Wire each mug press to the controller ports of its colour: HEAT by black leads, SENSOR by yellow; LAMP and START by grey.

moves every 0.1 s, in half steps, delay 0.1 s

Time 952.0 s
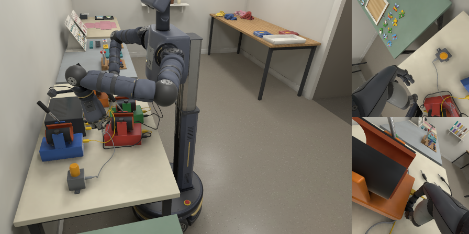C532 R395718663489599488483510598009t510527624i518551625m508552624r490543556l478542551e405622707 L426645479502574567461439569029t515475624i523432626m506431625r490460566l478461559e495604462

R502500499498494501500t500499500i499501500m500501500
Rt500497500i498501500m501501500
R502502499500498500500t500497499i498502499m501503499
R504500498t500496500i498504500m501505500
R504498498t502495500i500516501m501513501r500498503l501498503
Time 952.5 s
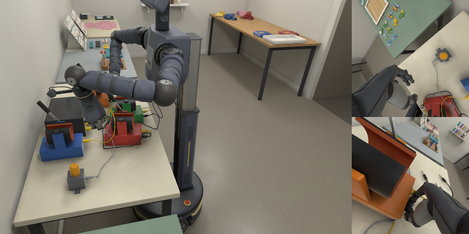C532 R395718663489599487480511597015t510523624i518553625m508554624r490543556l478542551e406622707 L426645479502574567461439569029t515475624i523432626m506431625r490460566l478461559e495604462

Rt503499500i502514500m499512501r500498506l500498505
Rt504503500i504511500m499509501r500499504l500499504
Rt503505501i505505500m498503501r500500503l500499502
Rt502505500m499503501r500500502l500500502
R502496504t501502500i502501500m500504501
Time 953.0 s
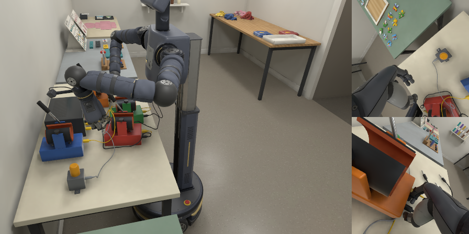C532 R395718662489599487479511597026t515525625i523567625m506565625r490541562l478539556e406622707 L426645479502574567461439569029t515475624i523432626m506431625r490460566l478461559e495604462

R503480507m500505501r500500502l501500502
R506466513500504500500r500500502l501500502
R509464526502512499500r500500502
R513470545504524500500m500499500r500500502l500500502
R516480572506540499500
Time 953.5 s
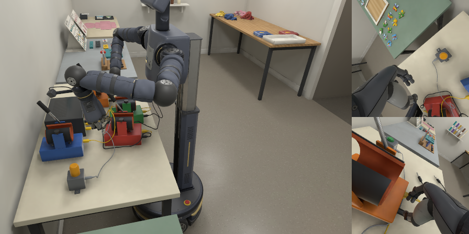C532 R397711667489599488486510598028t515525624i523568625m506570626r490541564l479539558e409619711 L426645479502574567461439569029t515475624i523432626m506431625r490460566l478461559e495604462

R518492592506552498500
R519500603507558497500
R519504603507560497500
R517504599507558495500
R514504588507550495500
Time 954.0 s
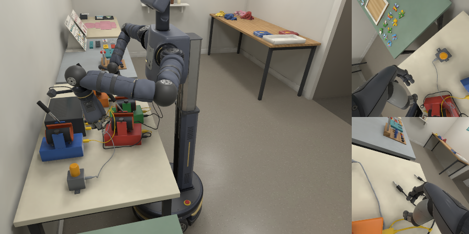C532 R402710693488599500535504594027t515525624i523568625m506568626r490541566l478539559e422612722 L426645479502574567461439569029t515475624i523432626m506431625r490460566l478461559e495604462

R510502563505538496500
R507502541504524498500
R502500521502512499500
hold
hold
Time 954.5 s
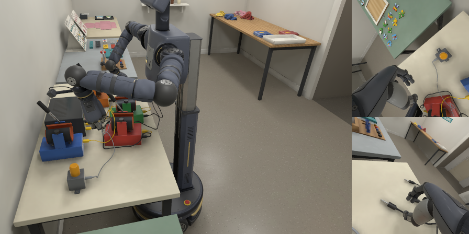C532 R404710706492599506558500581027t515525624i523568625m506568626r490541566l478539559e429609725 L426645479502574567461439569029t515475624i523432626m506431625r490460566l478461559e495604462

hold
hold
R489510505
R477522512500498500500
R470532517
R471536519
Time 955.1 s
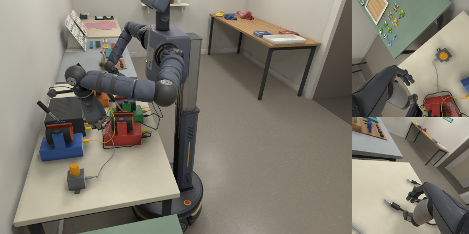C532 R401713707492599506557500582027t515525624i523568625m506568626r490541566l478539559e427610725 L426645479502574567461439569029t515475624i523432626m506431625r490460566l478461559e495604462

R478536514e471514482
R488534507
R494528502
R503522501
R500518500
